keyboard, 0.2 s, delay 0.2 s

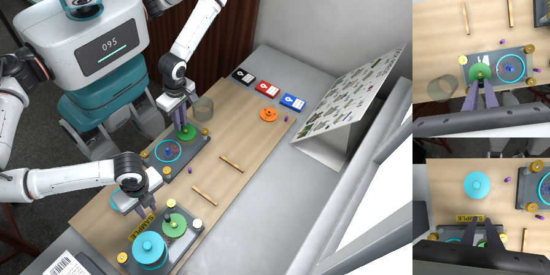R -174 847 321, 0 100 0, 73 0 68, 26. L -88 818 618, 2 100 -1, -63 0 -78, 16. Base. Camera 909, 0 82 57, 100 0 0

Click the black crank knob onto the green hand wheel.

L> r1 x16
